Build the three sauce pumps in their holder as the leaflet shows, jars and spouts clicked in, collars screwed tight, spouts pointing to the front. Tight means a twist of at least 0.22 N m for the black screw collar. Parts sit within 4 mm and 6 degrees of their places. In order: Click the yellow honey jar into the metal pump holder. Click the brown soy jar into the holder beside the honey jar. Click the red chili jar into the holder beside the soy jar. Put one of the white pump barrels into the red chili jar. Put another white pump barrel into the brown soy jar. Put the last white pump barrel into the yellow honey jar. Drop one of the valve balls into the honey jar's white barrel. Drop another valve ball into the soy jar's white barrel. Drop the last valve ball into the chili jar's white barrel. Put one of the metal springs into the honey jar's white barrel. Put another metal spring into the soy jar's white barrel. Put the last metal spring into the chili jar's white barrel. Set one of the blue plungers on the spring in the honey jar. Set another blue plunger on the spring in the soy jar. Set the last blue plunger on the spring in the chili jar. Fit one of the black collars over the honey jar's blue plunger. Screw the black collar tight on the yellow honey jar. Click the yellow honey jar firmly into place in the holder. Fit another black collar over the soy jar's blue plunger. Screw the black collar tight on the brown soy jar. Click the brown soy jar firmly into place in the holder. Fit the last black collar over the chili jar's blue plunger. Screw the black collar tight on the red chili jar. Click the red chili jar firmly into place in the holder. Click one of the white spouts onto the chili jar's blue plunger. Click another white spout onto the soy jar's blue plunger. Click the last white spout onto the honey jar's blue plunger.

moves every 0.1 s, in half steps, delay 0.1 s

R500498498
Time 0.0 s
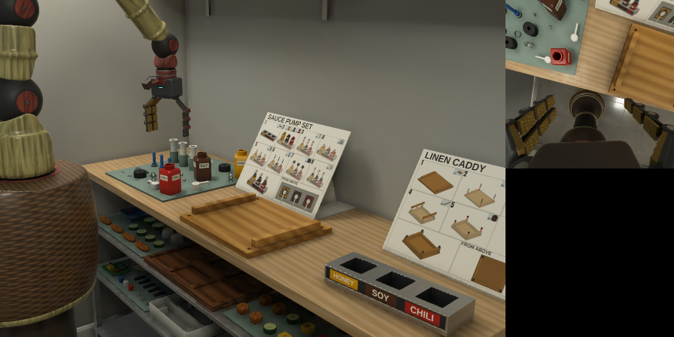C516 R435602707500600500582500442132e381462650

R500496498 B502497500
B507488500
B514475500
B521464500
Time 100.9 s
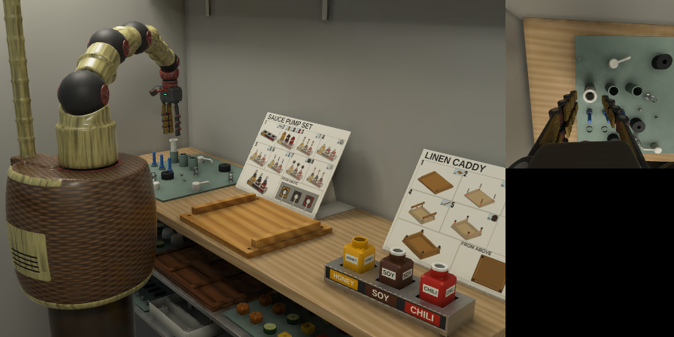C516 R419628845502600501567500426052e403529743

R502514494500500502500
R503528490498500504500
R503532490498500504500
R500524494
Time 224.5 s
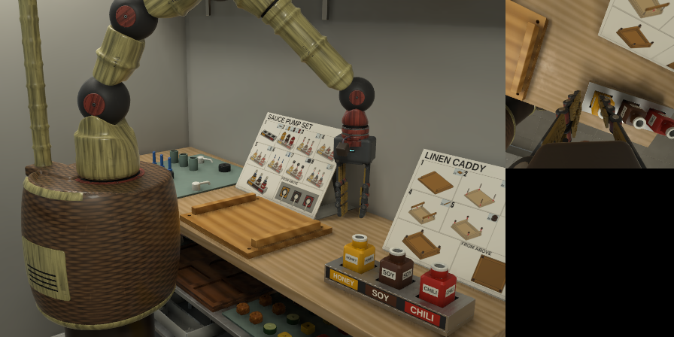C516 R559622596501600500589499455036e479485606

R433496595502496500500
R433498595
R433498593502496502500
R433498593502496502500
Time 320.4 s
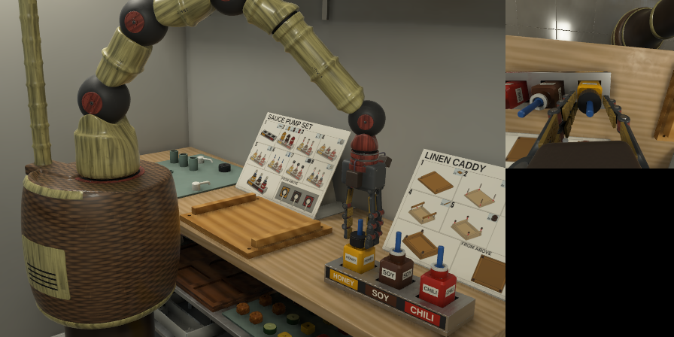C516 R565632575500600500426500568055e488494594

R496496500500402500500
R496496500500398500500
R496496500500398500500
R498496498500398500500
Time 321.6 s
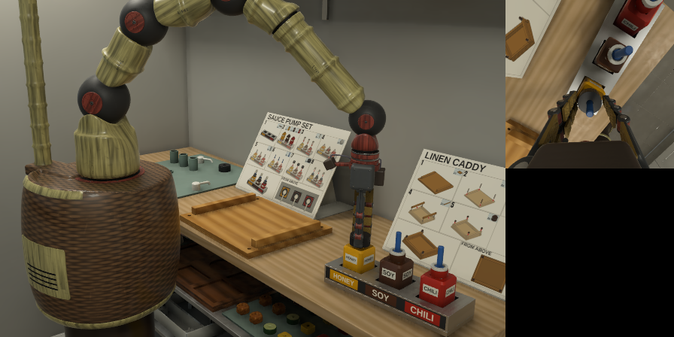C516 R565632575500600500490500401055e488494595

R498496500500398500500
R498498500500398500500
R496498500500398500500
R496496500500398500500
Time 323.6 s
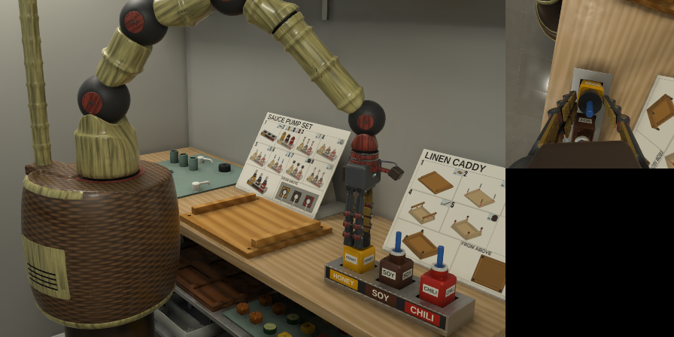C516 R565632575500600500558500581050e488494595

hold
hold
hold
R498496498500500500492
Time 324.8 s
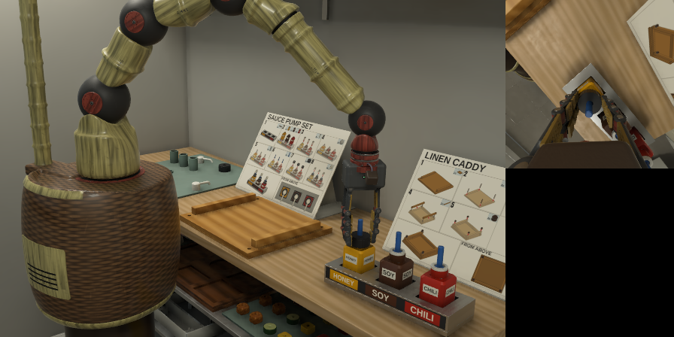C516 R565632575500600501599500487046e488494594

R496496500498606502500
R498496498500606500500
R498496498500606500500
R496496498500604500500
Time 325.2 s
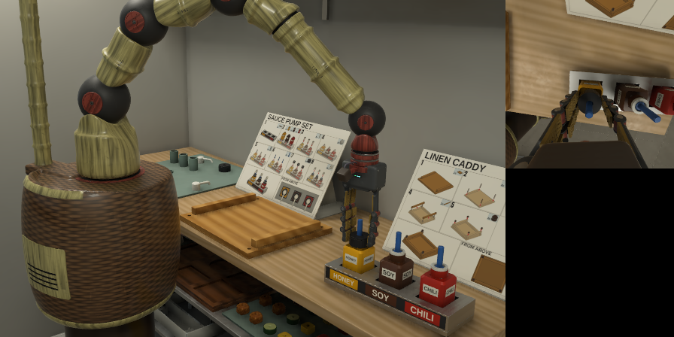C516 R565633575500600501562500421046e488494594

R496496500498604500500
R496496500498606500500
R496496500500606502500
R496496500500606500500
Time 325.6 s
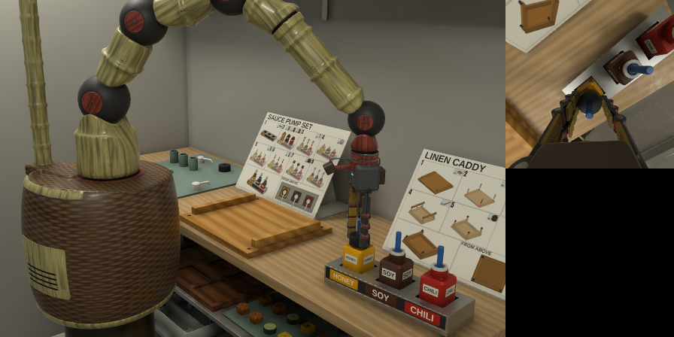C516 R565633575500600500489500401046e488494594

R496496500500606500500
R496496500500606500500
R496496500500604502500
R496496500500604502500
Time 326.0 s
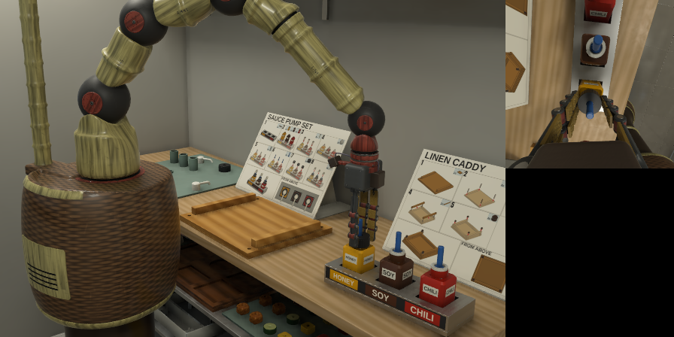C516 R565633575500600500423500436046e488494594

R496496500500606500500
R496496500500606500500
R496496500500602500500
R496496500500586500500
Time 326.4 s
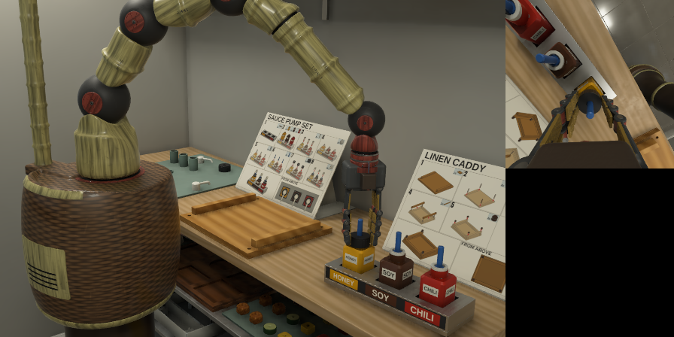C516 R565633575500600500400500507046e488494594

R498496500500568500500
R498496500500558502500
R496496500500558502500
R496496500500560502500
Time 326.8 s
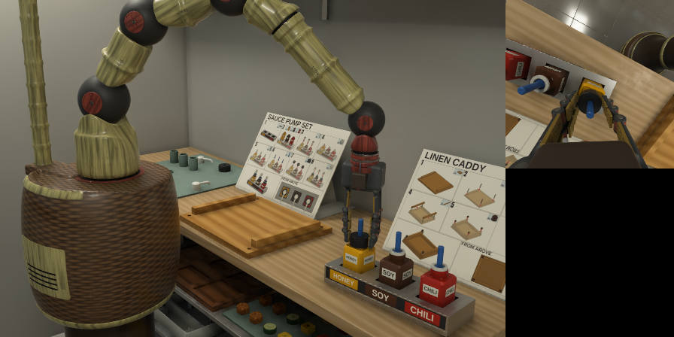C516 R565633575500600500413500550047e488494594

R496496500500558500500
R496496500500538500500
R496496500
R498496500500506500500
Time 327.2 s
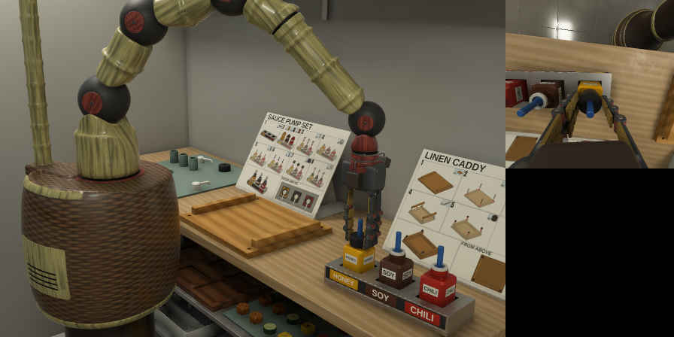C516 R565633575500600500429500570046e488494594

hold
R498496500500504500530
hold
hold
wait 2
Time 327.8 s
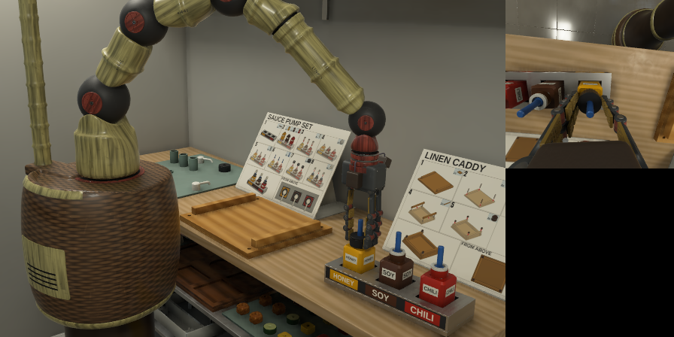C516 R565633575500600500429500571052e488495594

R496496500
hold
hold
R496496500500494500500
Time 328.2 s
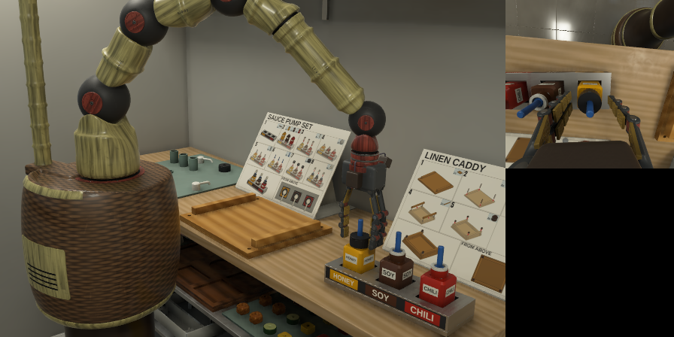C516 R565633575500600500430500571076e488494595

R496496500500458500500
R496496500500418500500
R496496498500400500500
R498496498502396500500
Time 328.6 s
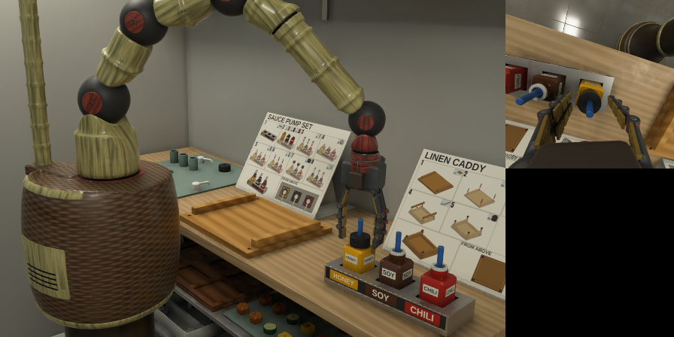C516 R565633575500600500408500539076e488494595

R498496500502396500500
R498498500500396500500
R496496500500396498500
R496498500500402500500
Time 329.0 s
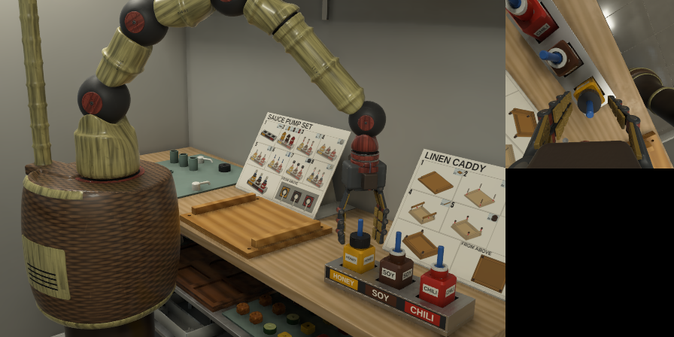C516 R565633575500600500407500464076e488494594

R496510500500438500500
R498526500
R498534498
R498534498
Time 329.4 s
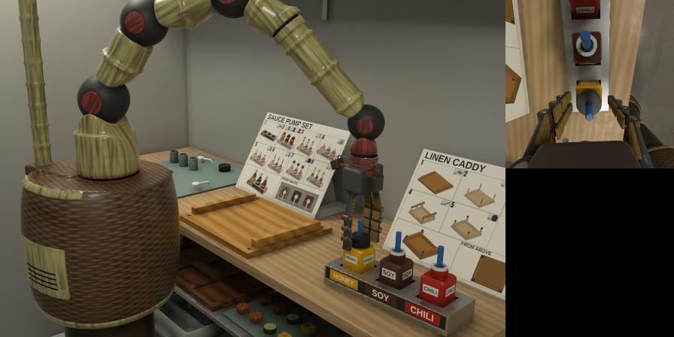C516 R565637575500600500426500433076e490497594

R496532500
R496526502
R496514500
hold
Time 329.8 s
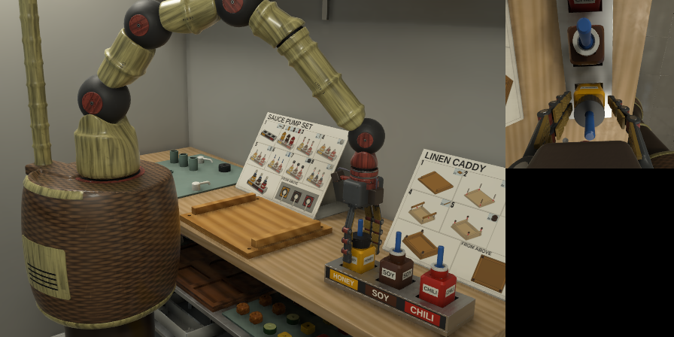C516 R565644575500600500426500433076e492501593

hold
hold
R496496500500500500472
hold
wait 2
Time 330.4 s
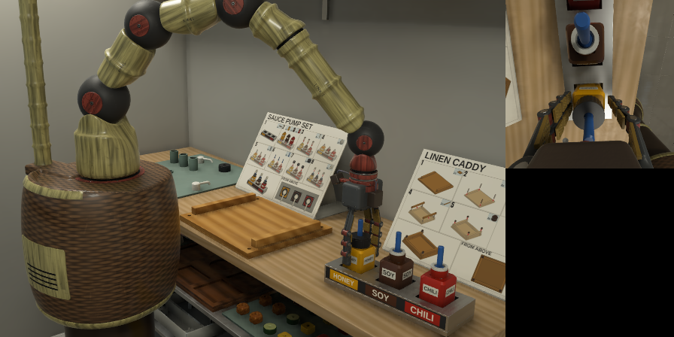C516 R565644574500600500426500433076e492501593

hold
hold
hold
hold
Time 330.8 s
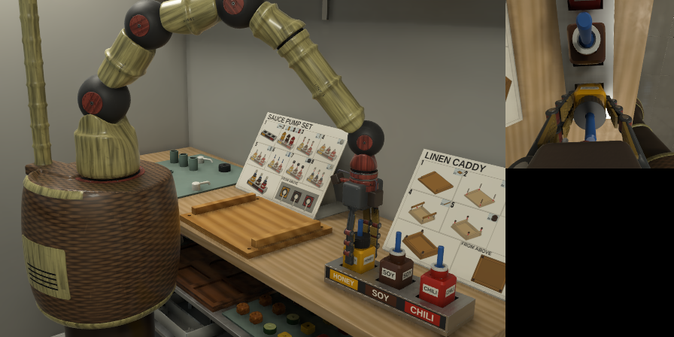C516 R565644575500600500426500433058e492501593

hold
hold
R496496498500498500500
R496492498
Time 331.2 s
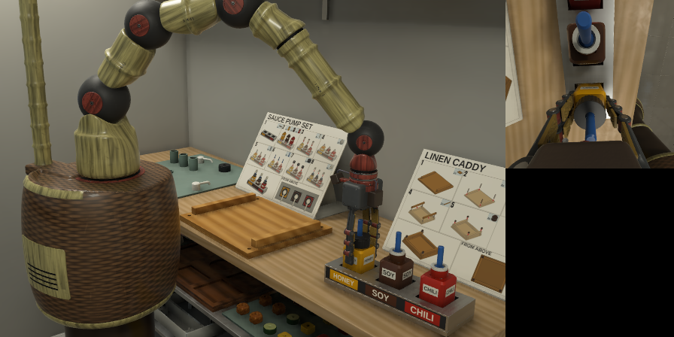C516 R565644575500600500426500432057e492501593

R496490498500496500500
R496498498
R494514500
R494520500
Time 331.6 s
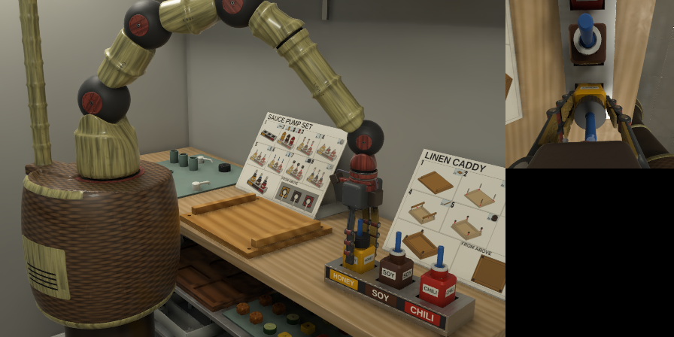C516 R565644575500600501427501431057e492501593

R494526500
R494528500
R492524497
R494510498
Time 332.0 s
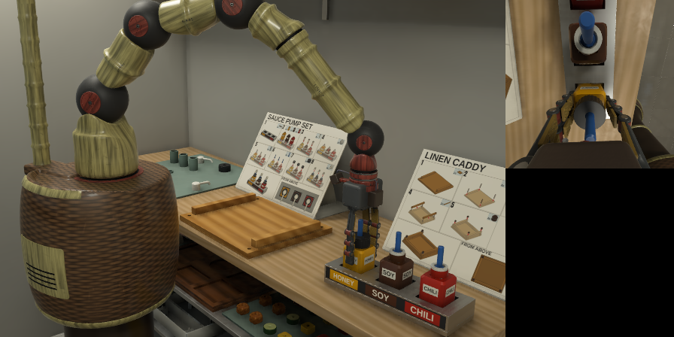C516 R565644575500600500427500431057e493502593

R494496498
R494492498
hold
hold
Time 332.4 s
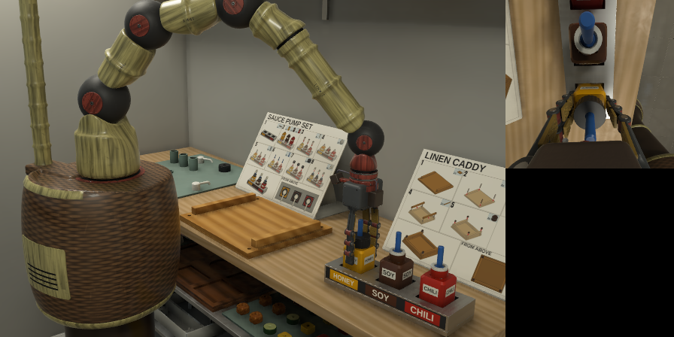C516 R565644575500600500427500431057e492501593

R496494498500500500519
R496496500
hold
R496492500
R496470500
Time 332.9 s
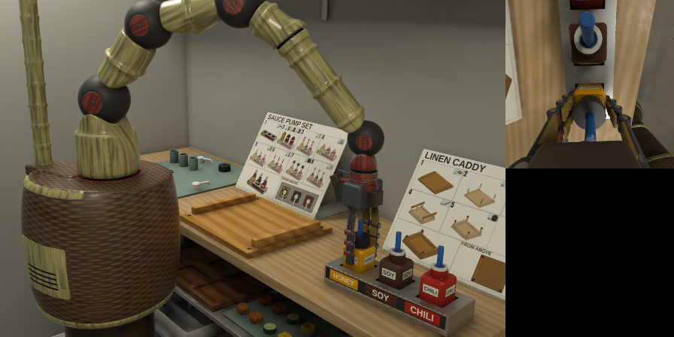C516 R565644575500600500427500431061e492501593

R498440500
R498410502
R493396512500498500500
R483410539500492500500
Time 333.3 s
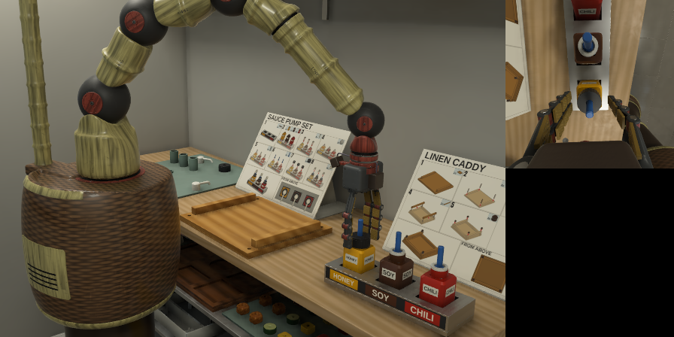C516 R565628576501600500428500431076e486491595

R469438570500488502500
R459472591500484502500
R457492599500482500500
R455504603500480500500
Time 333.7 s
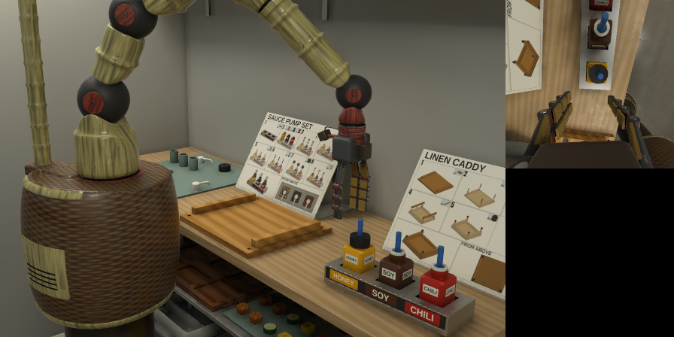C516 R557620593501600499436500424076e478482605

R453506601502480502500
R453506601502480502500
R453504601502480500500
R455504603502480500500
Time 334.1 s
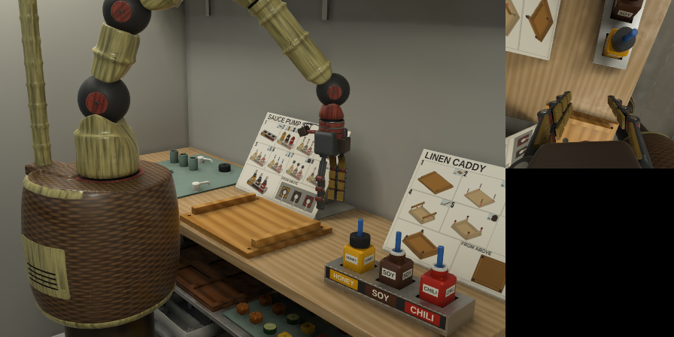C516 R548622615500600499448499415076e473479615

R455504601502480500500
R455506601502482500500
R453506601502482500500
R455504603502480500500
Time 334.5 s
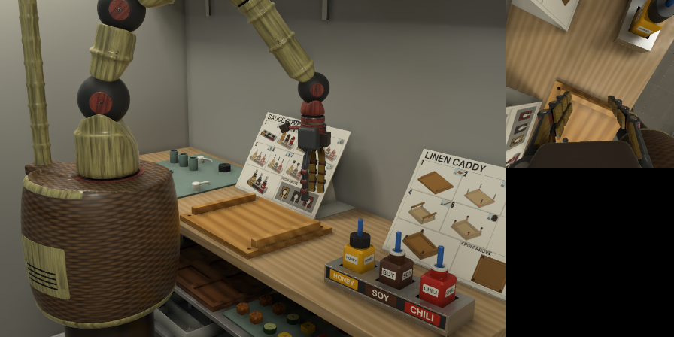C516 R539624637501600499460499408076e469477626

R455504603502480500500
R455504603502480500500
R455504601502480502500
R455504601502480502500
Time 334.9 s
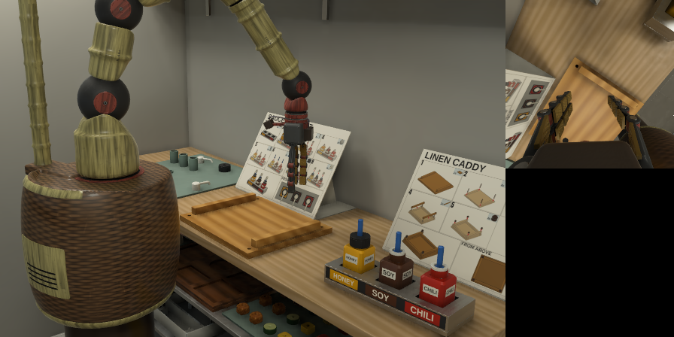C516 R530625659500600499474499403076e465476636

R455506601502482500500
R455506603502482500500
R453504603502480500500
R455504603502480500500
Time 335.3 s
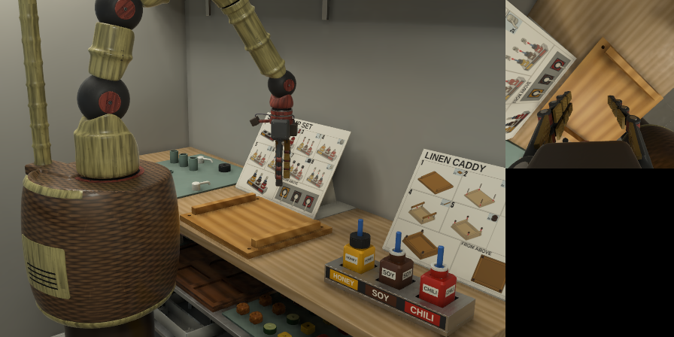C516 R520627681501600499488499401076e462477647

R455506601504480500500
R455506603504480502500
R456504603502482502500
R456504603502482500500
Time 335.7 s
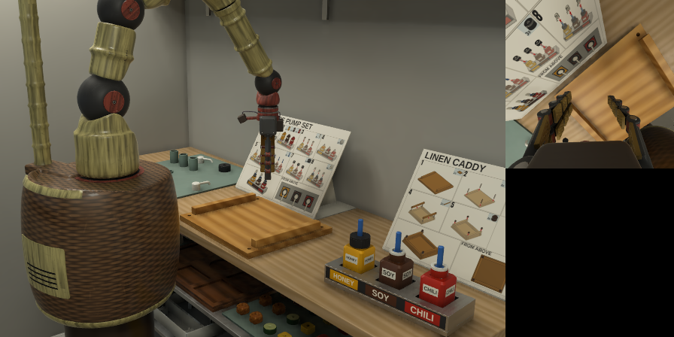C516 R511629702500600499502499400076e458480659

R456504603502480500500
R455506601502480500500
R457504601502480500500
R456504603504480500500
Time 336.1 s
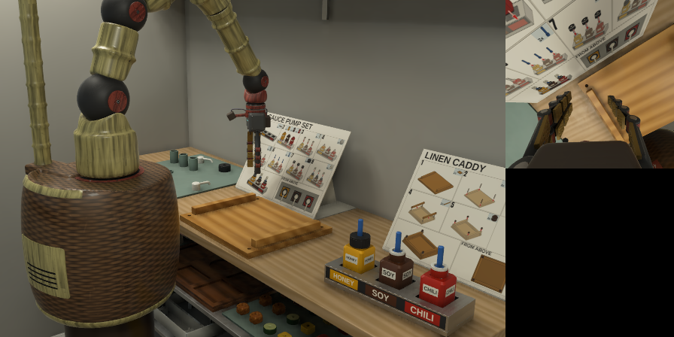C516 R502631724501600499516499401076e454484670

R456506603504480500500
R457506601502482502500
R459504601502482502500
R459504601502480500500
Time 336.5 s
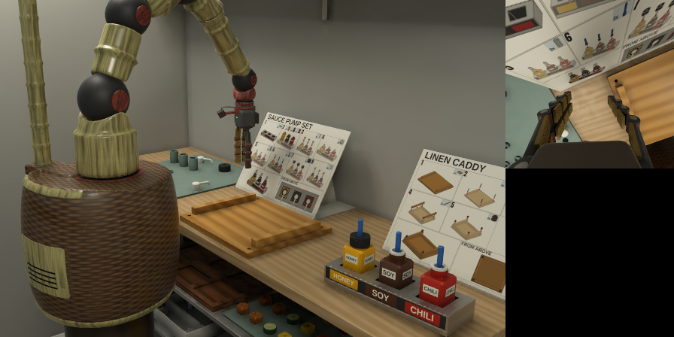C516 R492632746500600499530499405076e451491682

R457506599502480500500
R457504599502480500500
R459504599504480500500
R461504601504482500500
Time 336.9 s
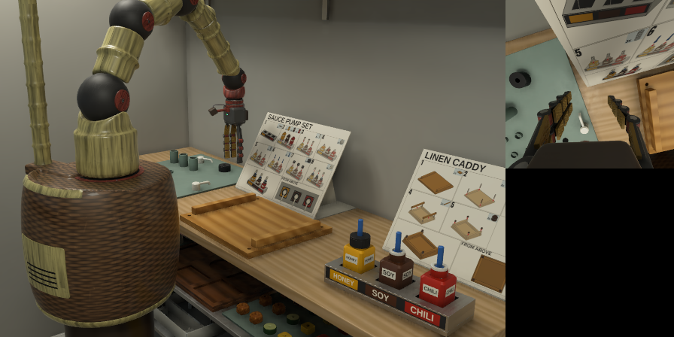C516 R483634768500600499544499410076e446499694

R463506602502482500500
R468506604502480500500
R476506607502480500500
R482504607502480500500
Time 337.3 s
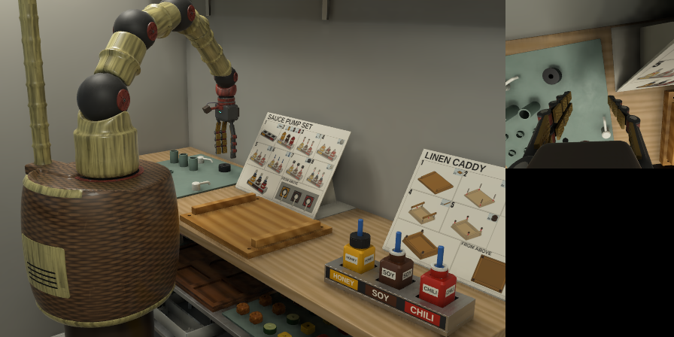C516 R476636791501600499556499417076e443513707

R487506603504482500500
R489514591504484500500
R492522580502486500500
R494532552502490500500
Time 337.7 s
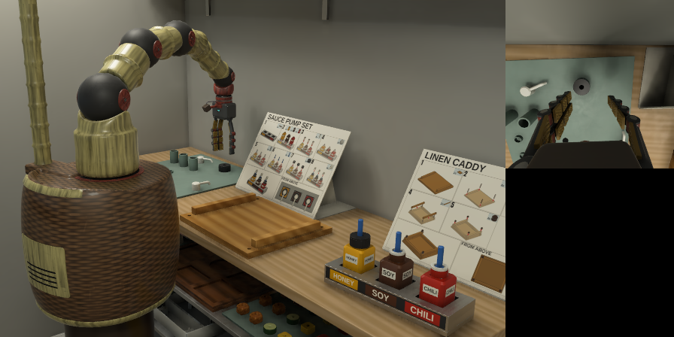C516 R473639812500600499566499425076e441534718

R499542518
R502532496
hold
R502496494
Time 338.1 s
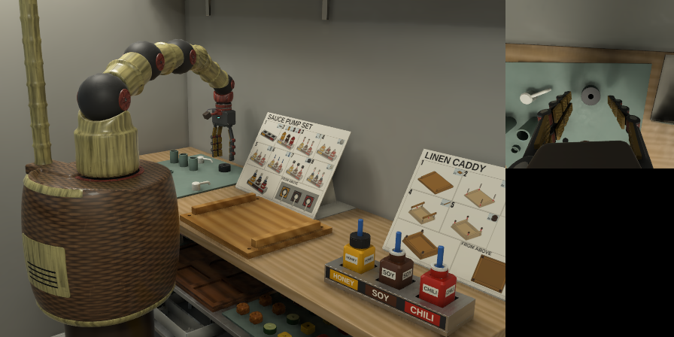C516 R473646815500600499567499426076e442541720

hold
hold
hold
hold
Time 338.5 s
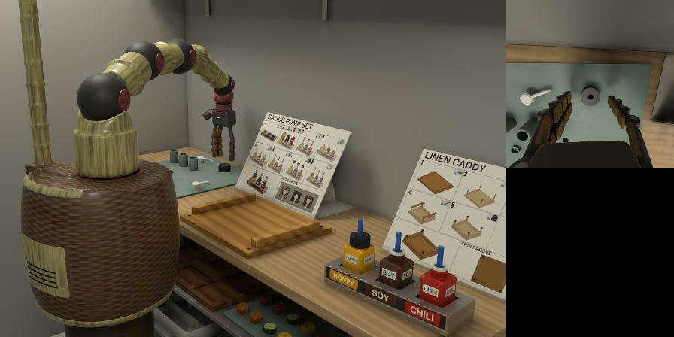C516 R473646815500600500567500426076e442542720

R503494492
R503494490
hold
hold
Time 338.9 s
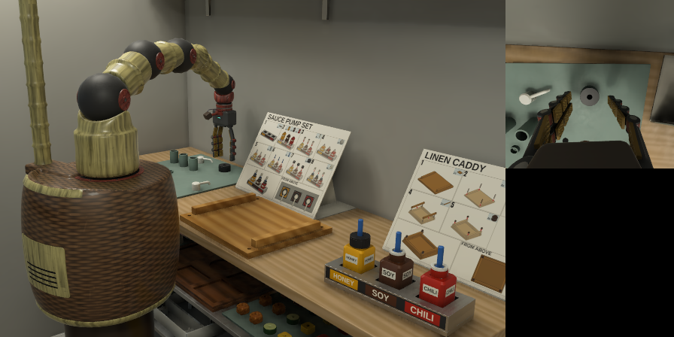C516 R474646814500600500567500426076e442541719

hold
R496512494500500500488
R495528492
R497538492
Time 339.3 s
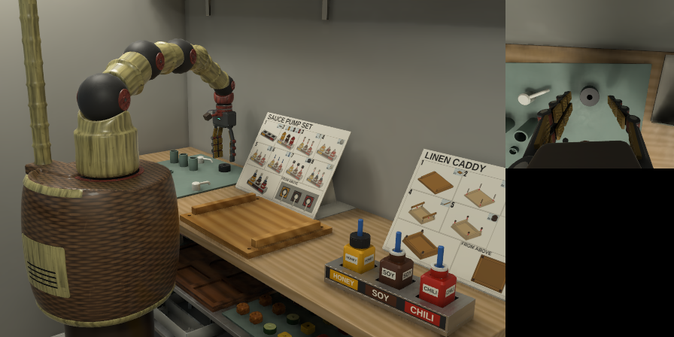C516 R473650814500600499567499426076e442543720

R498534496
R498528494
R500518496
R500506494
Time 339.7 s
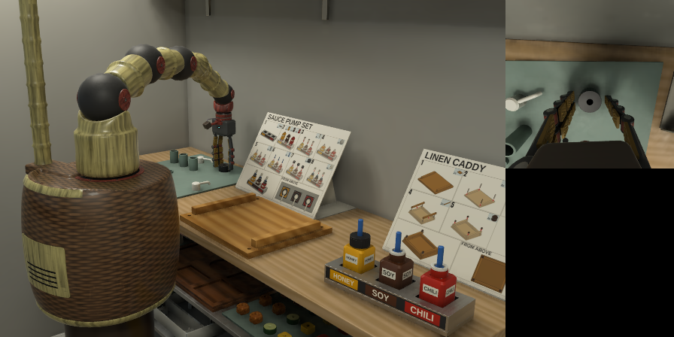C516 R473656814500600499567499426064e442548720

hold
hold
hold
hold
hold
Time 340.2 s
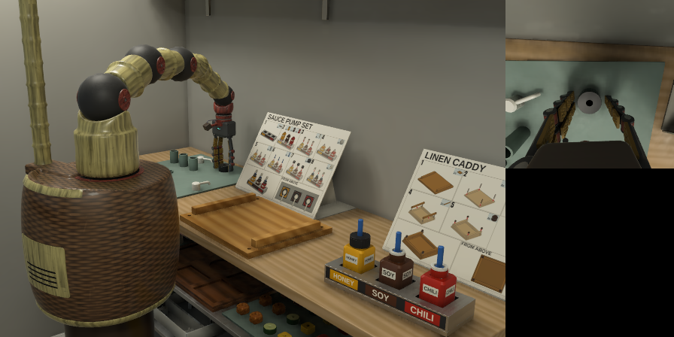C516 R473657814500600500567499426064e442548720

R498496496502500500476
hold
hold
R500496494
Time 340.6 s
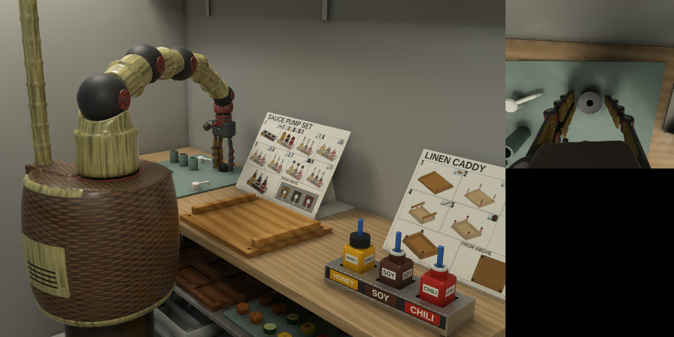C516 R473657814500600500567500426058e442547720

hold
hold
hold
hold
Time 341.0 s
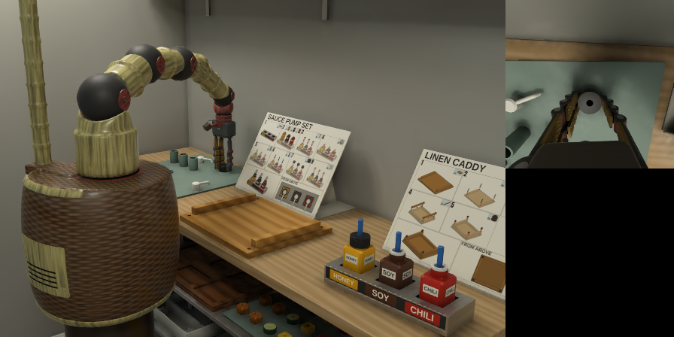C516 R473657814500600500567500426047e442547720

R500496496500500500492
hold
R499482490
R499458482500498500500
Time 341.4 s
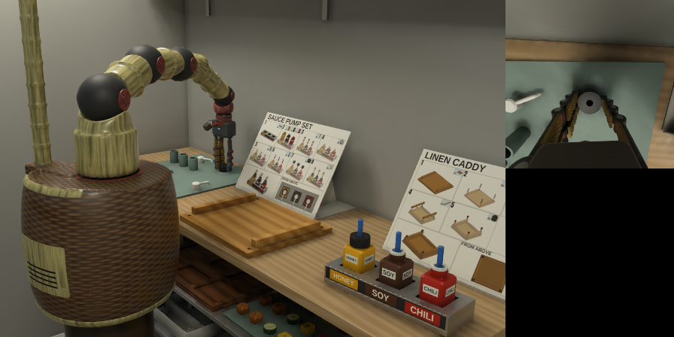C516 R473656813500600500567500426046e442546720

R501444460
R501448430500496500500
R501458406500494502500
R501460396498494502500
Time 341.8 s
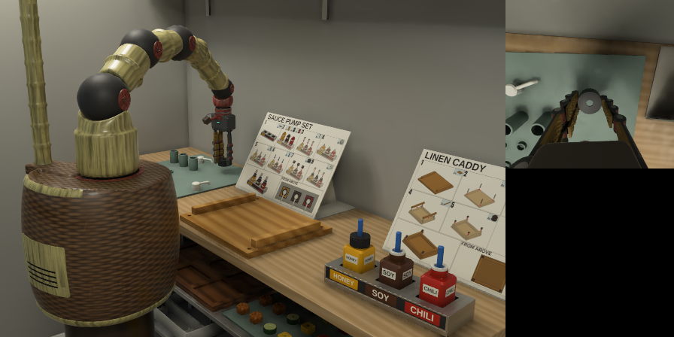C516 R473647801500600501569501428046e442525713

R504462394498494502500
R508464392498494500500
R514466393496494500500
R522468391496494500500
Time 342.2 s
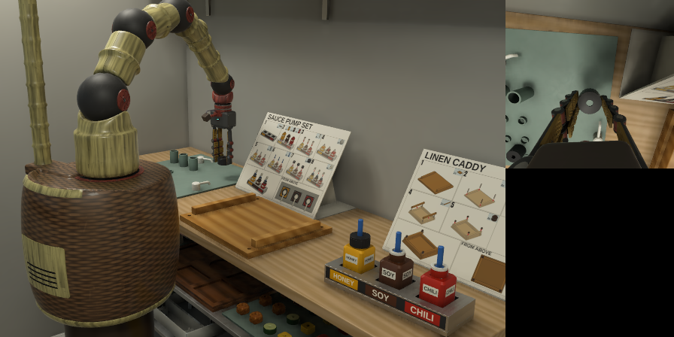C516 R475640779501600501573500431046e442505700

R530472392498494502500
R538476394498494502500
R544478397498494500500
R547480397498492500500
